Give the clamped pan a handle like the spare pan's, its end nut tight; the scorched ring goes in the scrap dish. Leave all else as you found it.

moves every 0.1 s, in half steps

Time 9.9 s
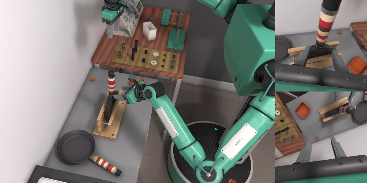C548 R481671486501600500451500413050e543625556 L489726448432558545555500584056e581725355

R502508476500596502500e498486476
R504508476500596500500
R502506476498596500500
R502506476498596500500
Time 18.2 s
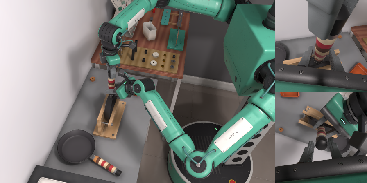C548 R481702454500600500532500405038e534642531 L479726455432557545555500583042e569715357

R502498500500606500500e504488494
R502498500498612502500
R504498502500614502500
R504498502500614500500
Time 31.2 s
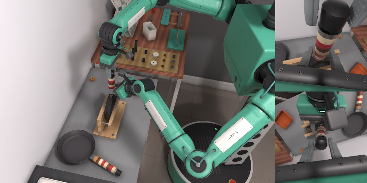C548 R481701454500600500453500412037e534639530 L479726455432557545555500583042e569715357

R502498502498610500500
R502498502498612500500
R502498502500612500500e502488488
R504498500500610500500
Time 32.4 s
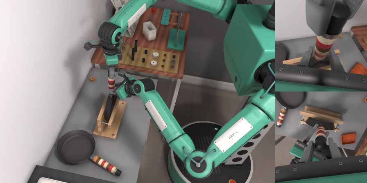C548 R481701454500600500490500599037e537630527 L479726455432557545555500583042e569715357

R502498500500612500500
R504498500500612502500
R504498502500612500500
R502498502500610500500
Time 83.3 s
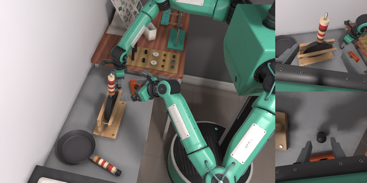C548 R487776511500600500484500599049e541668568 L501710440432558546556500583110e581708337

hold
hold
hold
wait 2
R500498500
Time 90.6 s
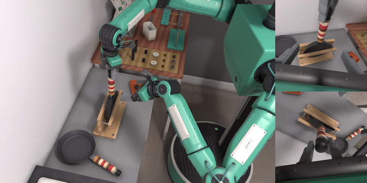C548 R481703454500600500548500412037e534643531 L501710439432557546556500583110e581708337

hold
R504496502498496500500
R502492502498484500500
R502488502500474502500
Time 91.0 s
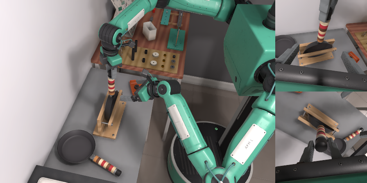C548 R481702454500600499555499416037e534643531 L501710439432557546556500583110e581708337

R502486502500468502500
R502486502500468500463
R502490502500482500500
R502496502500494500500
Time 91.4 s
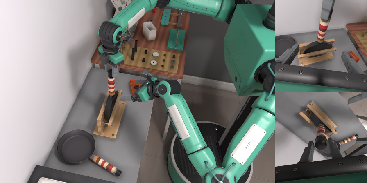C548 R481700454500600500569500427037e534642531 L501710439432557546556500583110e581708337

hold
hold
hold
R502498502500506500500
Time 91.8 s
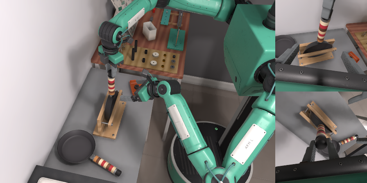C548 R481700454500600500569500427028e534642531 L501710439432557546556500583110e581708337

R502498502500532500500e502494494
R502498502500562500500
R502498502500588500500
R504498502500604500500
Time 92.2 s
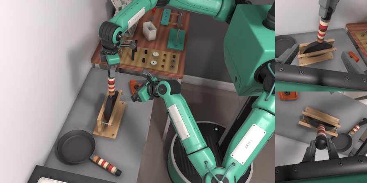C548 R481700454500600500523500403028e534640531 L501710439432557546556500583110e581708337

R504498502500612500500
R504498502500614500500e502488492
R504498502498612500500
R504498502498614500500
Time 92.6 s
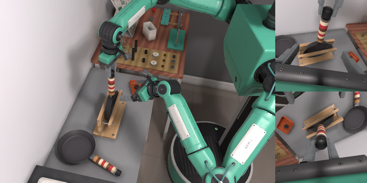C548 R481700454500600500441500419028e534638530 L501710439432557546556500583110e581708337

R504498502500614500500
R502498502498614500500
R502498502498614500500e502488490
R502498502500614500500
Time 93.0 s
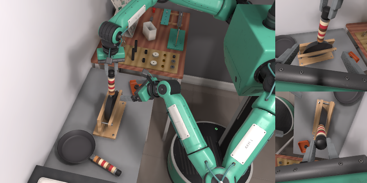C548 R481700454500600500400500493028e535635530 L501710439432557546556500583110e581708337

R502498502500614500500
R502498502500614500500 L502498502
R502498502500616500500e504484486
R502498502498616500500
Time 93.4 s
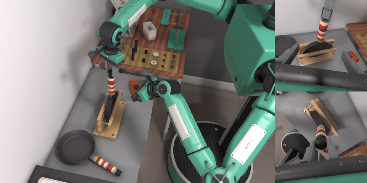C548 R481700454500600500430500572028e536631528 L502710439432557546556500583110e581708337

R502498502498614500500
R502498502500614500500
R502498502500614500500
R502498502498614500500e506482486
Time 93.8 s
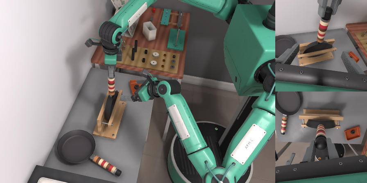C548 R481700454500600500498500600028e537627527 L502710439432557546556500583110e581708337

R502498502500614500500
R502498502500612500500
R502498502500614500500
R502498502500614500500
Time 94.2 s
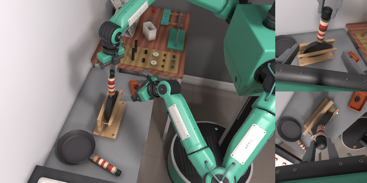C548 R481701454500600500575500566028e539623524 L502710439432557546556500583110e581708337

R502498502500614500500
R502498502500612500500
R502498504500596500500e508484480
R502498504500576500500
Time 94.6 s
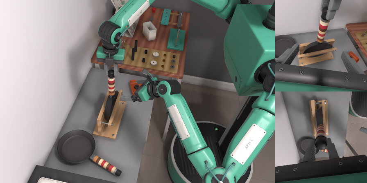C548 R481701454500600500599500484028e541618520 L501710439432557546556500583110e581708337

R502498504500544500500
hold
hold
R502498502500500500510
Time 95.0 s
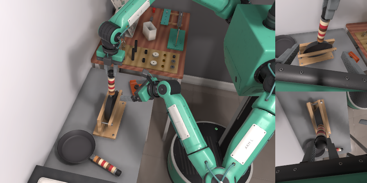C548 R481701454500600500596500472029e542617519 L501710439432557546556500583110e581708337

R502498502500500500509
hold
R504498502
R504498502500494500500
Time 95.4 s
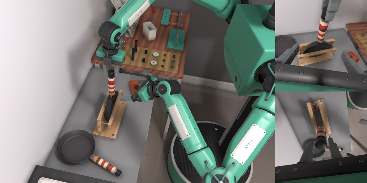C548 R481701454500600500596500472037e542617519 L501710439432557546556500583110e581708337

R502498502500468500500
R502498502498438500500
R502498504498412500500
R502498504500396502500
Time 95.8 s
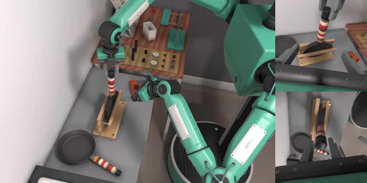C548 R481701454500600500597500524037e540619522 L501710439432557546556500583110e581708337

R502500502500388502500
R504498502500386500500
R504498504500388500500
R502498502500386502500e492522504
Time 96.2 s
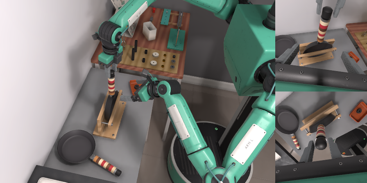C548 R481700454500600500554500584037e538625525 L501710439432557546556500583110e581708337

R502498502500386502500
R502496502500386500500
R502498502500388500500
R502500502500386500500
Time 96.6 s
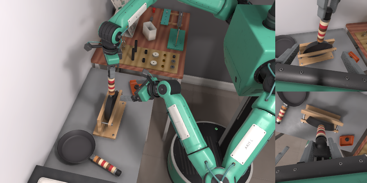C548 R481700454500600500461500592037e537629527 L502710439432557546556500583110e581708337

R504498502500386500500e494520502
R504498502500386500500
R502498502500386502500
R502498502500386500500
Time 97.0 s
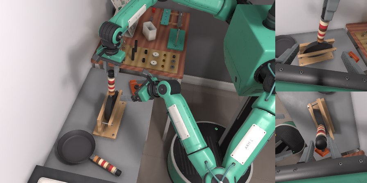C548 R481701454500600500404500530037e536633529 L502710439432557546556500583110e581708337

R502498502500386500500
R502498502500386500500e496518500
R504498502500388500500
R502498502500388500500
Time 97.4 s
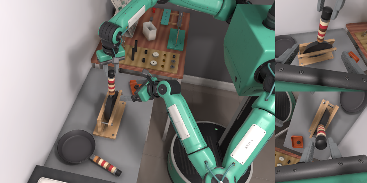C548 R481700454500600500415500447037e535636530 L502710439432557546556500583110e581708337

R502498502500386500500
R502498502500386500500e498512498
R504498502500386500500
R504498502500386500500
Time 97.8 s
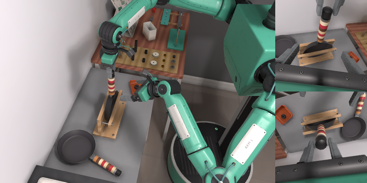C548 R481700454500600500486500401037e534639531 L502710439432557546556500583110e581708337

R502498502500386500500
R502498502500388500500
R502498502500402500500
R502498502500424500463
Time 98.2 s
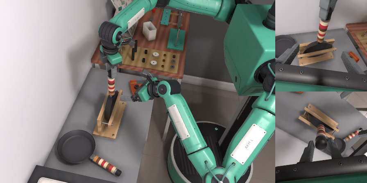C548 R481700454501600500559500420037e534642531 L501710439432557546556500583110e581708337

R502498502500456502500
hold
R504498504500498500500
R504498504500506500500
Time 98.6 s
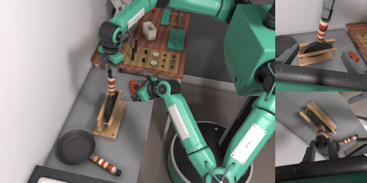C548 R481700454500600500569500427028e534642531 L501710439432557546556500583110e581708337

R504498504500532500500e502492496
R504498504500562500500
R504498502500588500500
R504498502500606500500
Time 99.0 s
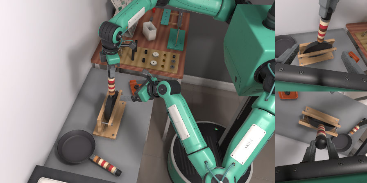C548 R481700454500600500523500403028e534640531 L501710439432557546556500583110e581708337

R504498502500614500500
R504498502500614500500
R504498502500614500500
R504498502498614500500e502486492
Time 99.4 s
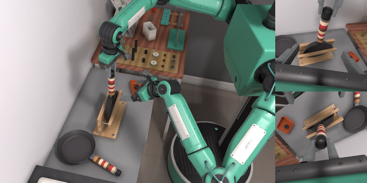C548 R481700454500600500449500414028e534638530 L501710439432557546556500583110e581708337

R504498502498614500500
R504498502500614500500
R504498502498614500500
R502498500498614500500
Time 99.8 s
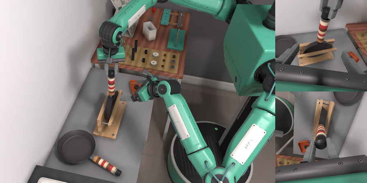C548 R481700454500600500400500493028e535635530 L501710439432557546556500583110e581708337

R502498502500614500500
R502498502500614500500e504484488
R502498502500614500500
R502498502500614500500
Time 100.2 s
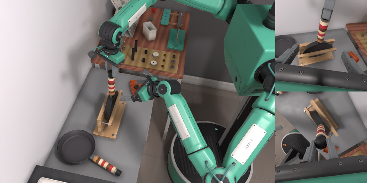C548 R481700454500600500430500572028e536631528 L502710439432557546556500583110e581708337

R502498502498614500500
R502498502498614500500
R502498502500614500500e506484484
R502498502500614500500
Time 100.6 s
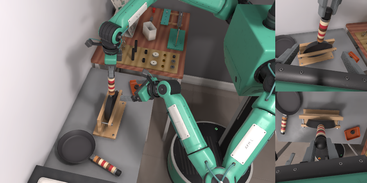C548 R481700454500600500509500600028e537627527 L502710439432557546556500583110e581708337

R502498502498614500500
R502498502498614500500
R502498502500614500500e508482482
R502500502500616500500
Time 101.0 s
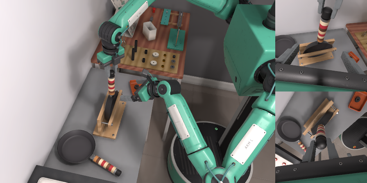C548 R481701454500600500575500566028e539623524 L501710439432557546556500583110e581708337

R502500502500614500500
R502500504500610500500
R502500504500596500500
R502498504500578500500
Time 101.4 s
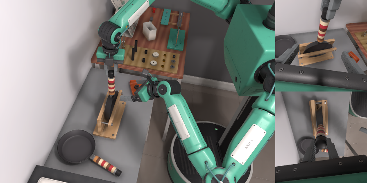C548 R481701454500600500599500484028e541619521 L502710439432557546556500583110e581708337

R502498504500544500500
hold
hold
R502498504500500500510
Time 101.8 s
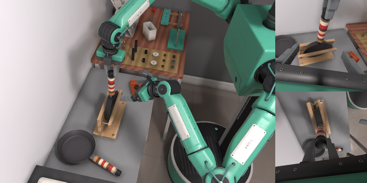C548 R481701454500600500596500472028e541618520 L501710439432557546556500583110e581708337

hold
hold
hold
R504498500500494502500
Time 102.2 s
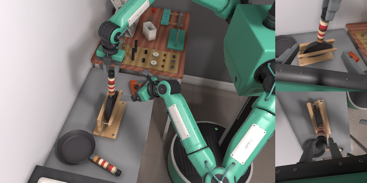C548 R481701454500600500596500472038e541618520 L501710439432557546556500583110e581708337

R504498500500468502500
R502498502500438500500
R502500504500412500500e490522508
R502500504500396500500
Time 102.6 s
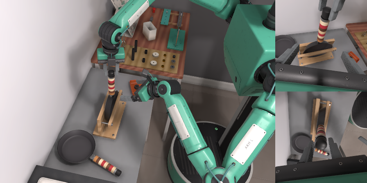C548 R481701454500600500597500524038e540620522 L501710439432557546556500583110e581708337

R502498502500388500500
R502496502500386500500
R504498502500386500500
R504498502500386500500
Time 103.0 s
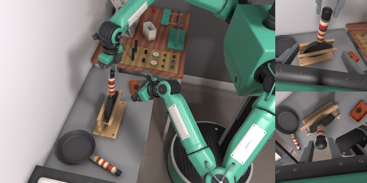C548 R481701454500600500545500589038e538625525 L502710439432557546556500583110e581708337

R502500502500386500500e494522506
R502498502500386500500
R502498502500386500500
R502498504498386502500
